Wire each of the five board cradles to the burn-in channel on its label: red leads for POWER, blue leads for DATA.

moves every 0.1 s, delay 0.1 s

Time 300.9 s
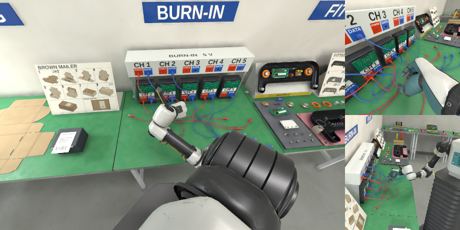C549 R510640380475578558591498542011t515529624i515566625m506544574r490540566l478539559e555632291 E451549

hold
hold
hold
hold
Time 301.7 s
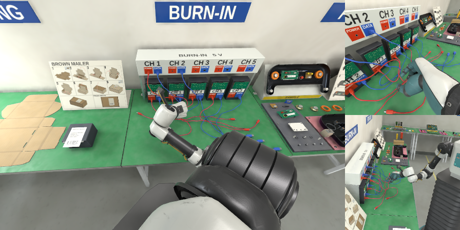C549 R510641380475578558591498542011t515529624i515566625m506544574r490540566l478539559e554631291 E451549

hold
hold
hold
R491502496500498500500
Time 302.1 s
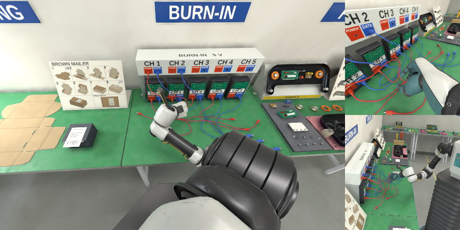C549 R510641380475578557591498542011t515529624i515566625m506544574r490540566l478539559e554631291 E451549

R484506492500496500500
R476513488500494501500
R472518485501492501500
R472527487501490501500
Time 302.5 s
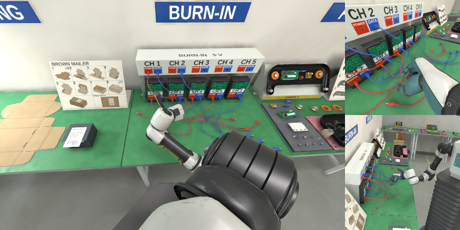C549 R501646377470577556587499549011t515529624i515566625m506544574r490540566l478539559e546635283 E451549

R475535491500489501500
R482538496500490501500
R489536499501492501500
R494529500501495501500
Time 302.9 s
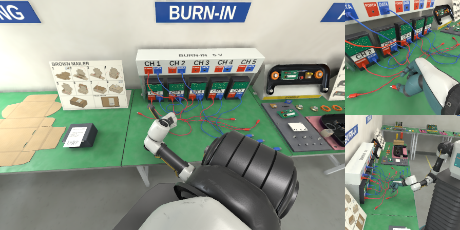C549 R494660374462577551580500560011t515529624i515566625m506544574r490540566l478539559e544636275 E451549

R497520500
R499509500500499500500
hold
hold
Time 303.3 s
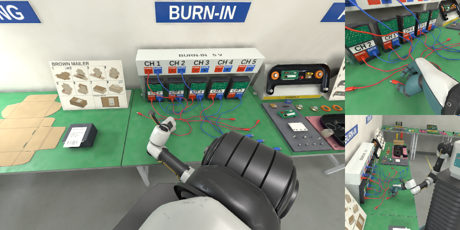C549 R493666375461577551579500562011t515529624i515566625m506544574r490540566l478539559e545636274 E451549

R499498499
hold
R497501501
R495506504
R493510506
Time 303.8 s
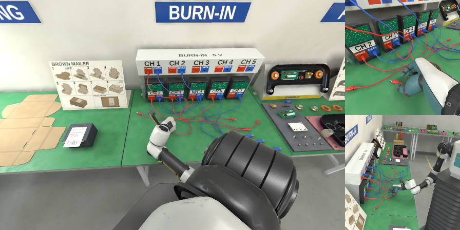C549 R492667375461577551579500562011t515529624i515566625m506544574r490540566l478539559e543637275 E451549

R493512506500499500500
R495511505t500504500i500495500
R497508503
R499504501t500504500i500495500
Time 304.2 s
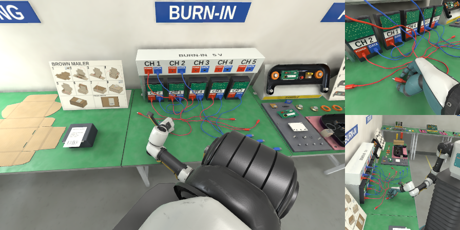C549 R490672377460577550578500562006t515531624i515562625m506544574r490540566l478539559e541637276 E451549

R499502499t500503500i501495500
R499501499t500503500i501495500
Rt500504500i501495500
Rt499502499i500497499
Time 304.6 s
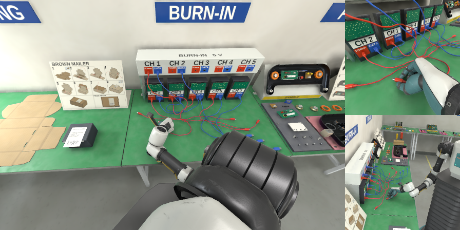C549 R490672378460576550578500562002t516533624i516558626m506544574r490540566l478539559e541637277 E451549

Rt500508497i501491496m500500498r500500498l501500499
Rt500514495i502485494m500500497r500500497l501500497
Rt501517494i503485494m500500497r500500497
R500499499m500500497r500500497l501500497
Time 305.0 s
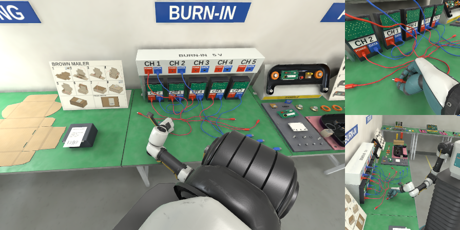C549 R490672378460576550578500563001t516534624i516555625m506544571r490540563l479539557e541637277 E451549

R500492497m500500497r500500497
R501483495500501500500t500514496i501488496m500500497r500500497l500500498
R500468493500502500500t501509498i500493498m500500497r500500497l500500498
R501457493500504500500t501506498i500494498m500500497l500501498
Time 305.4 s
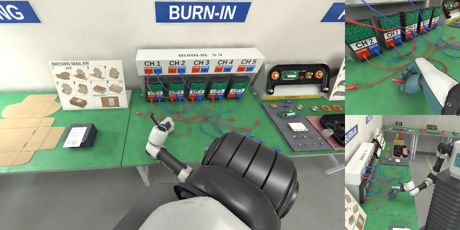C549 R491666376460577551579500562001t515535624i516557626m506544568r490540560l479539554e542637275 E451549

R502446498500507500500m500500497r500501498l500501498
R505442504500511500500t501508498i501491497m500500497
R507441513500514500500t502511497i502490496m500500497r500501498l500501499
R510445520500516500500t502512497i502489496m500501498r500501499l500501499
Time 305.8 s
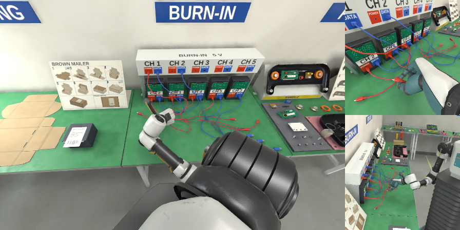C549 R493645378467576555586501551001t515534624i516556625m506544564r490541557l478541552e537636282 E451549

R512449529500517499500t501514496i502487495
R514453534500517499500t501512496i502489496r499501499l500501499
R516456538500517500500t501510497i502491497
R517459540500517500500t501506498i501494498r500501499
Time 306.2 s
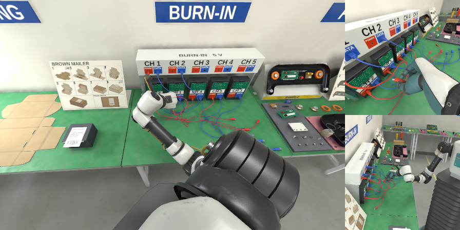C549 R499626390481577561595500530001t515535624i517557625m506545563r490542556l478542551e530630302 E451549

R516466545500516500500r500501500
R514473549500514500500
R512482549500511500500
R509488545501508499500t501509498i501492497
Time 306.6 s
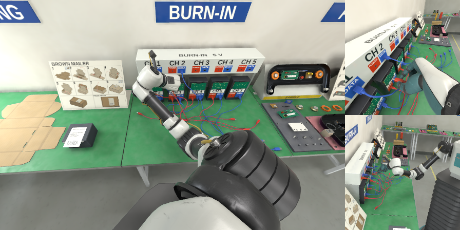C549 R505616410493577563599501511002t515534624i516557625m506545563r490543556l478542551e524619320 E451549

R505494535t502510497i502490496
R502496524501501500500t502512496i502489496
R501497512t502514495i502487495
Rt501511496i501489496r500501499
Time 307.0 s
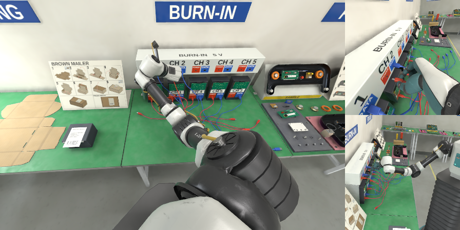C549 R507615421495577564600500507001t516535624i516557625m506545563r490543556l478542551e521613326 E451549

R500498499500500500500t501506498i501494498
hold
hold
Rr500500501
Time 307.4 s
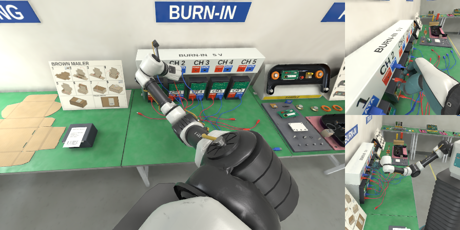C549 R507615421495577564600500507002t516534624i516557625m506545563r490543556l478542551e521612326 E451549

R499498499500502500500
R499498501498504500500
R498498503497506500500
R498498504496507500500
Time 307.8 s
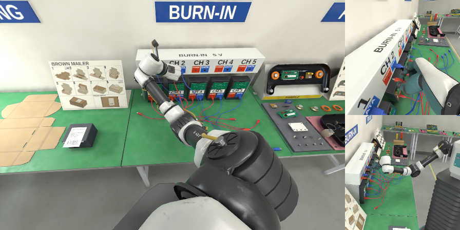C549 R507615422498578562600500502002t516534624i517557625m506545563r490543557l478542551e517610328 E451549

R499498504497506500500
R500497504
R500498505500501500500
R500498505
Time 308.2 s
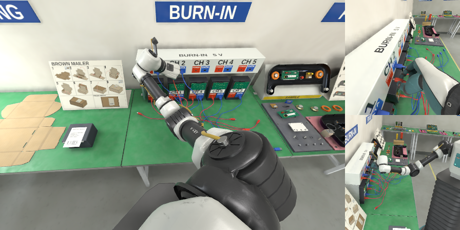C549 R507615424502580560600500497002t516534624i517557625m506545563r490543557l478542551e514607330 E451549

R499498506500502500500
R498498506500504500500
R497497505500504500500
Rt503507498i501491497
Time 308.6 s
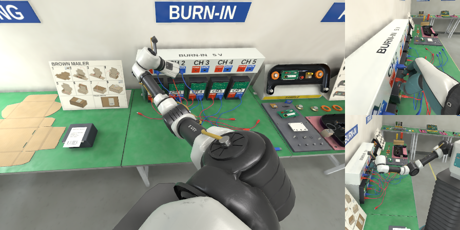C549 R506615427504580560600500493001t515535623i516558625m506545563r490543557l478542551e510603332 E451549

Rt503509498i501489496
R500499502501500500500t504510497i502487495r500500499
Rt504512496i503486495
Rt504514495i503485494
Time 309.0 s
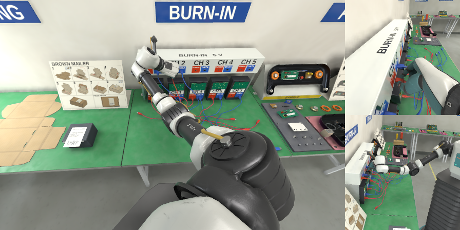C549 R506615427505580560600500492001t515535623i516557625m506545563r490543556l478542551e510603332 E451549

Rt504517494i503481492
R499498504500503500500t505522491i504475489
R498498507500506500500t505523491
R497498508501505500500i505475488
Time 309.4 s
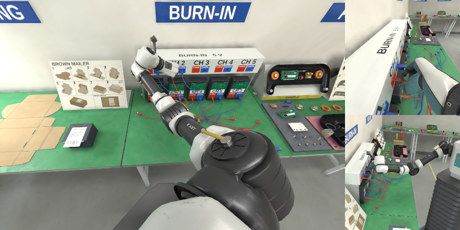C549 R506614428507580559599500488000t514536623i516557625m506545563r490543556l478542551e507601333 E451549

R497499509
R497500509t507522491
R497499510t505522491
hold
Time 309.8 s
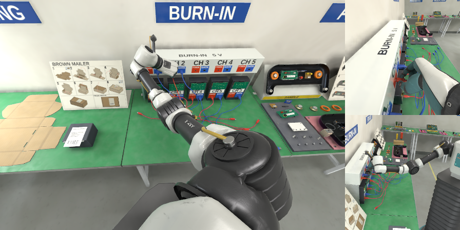C549 R505614430509580559599499485000t512538623i516559626m506545563r490543556l478542551e505598335 E451549

R497499507
hold
hold
R498499504t505515494i504478491
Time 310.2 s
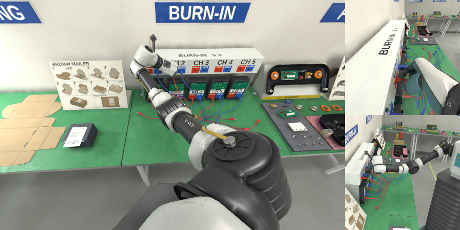C549 R505614430509580559599499485000t511539622i516559626m506545563r490543556l478542551e505597335 E451549

R498499502t501505499i501492498
R499499500t500499500i500501500
R499499497t500497500i500503500
R500497492t501495500i500504499
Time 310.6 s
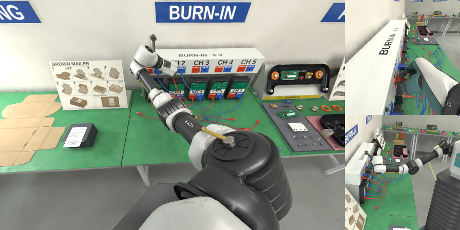C549 R505614429509580560599500486001t510538622i515562626m506545563r490543556l478542551e506599333 E451549

R500493486t503492501i500504499m500498503r500498503l500498504
R499487475500499500500m500499504l500499503
R497484465500497500500t503495501i500501500m500499507r500498507l501498505
R492487456500492500500t502498501m500500504r500500504l501500503
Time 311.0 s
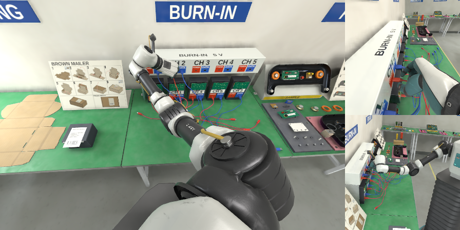C549 R505611420507580560599500488010t513530623i515566625m506544568r490541560l478540554e509605330 E451549

R487493452500486500500i500499500r500500503l500500503
R480503451501481501500t501499501m500500502r500500502l500500502
R475511455501478501500
R471521460501477500500m500500502r500500502l500500501
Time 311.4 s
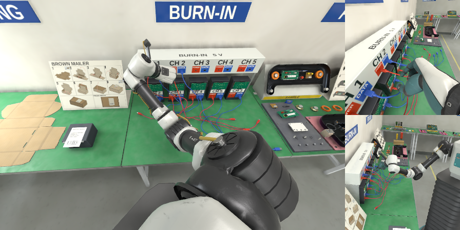C549 R497611403492579561599501511011t515528625i516566625m506543571r490541564l478540558e515619318 E451549

R469526467501476500500m500500502r500500502l500500501
R469531474501476500500m500500502
R470533479501476501500m500500502
R471538484501476501500m500500502
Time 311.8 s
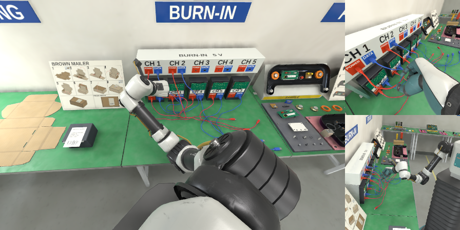C549 R484624392473578556590501543011t515528625i516566625m507543573r490541566l478540559e517629302 E451549

R471539490501476501500l501499501
R471542494501476500500
R471543497501476501500
R472546501501477501500
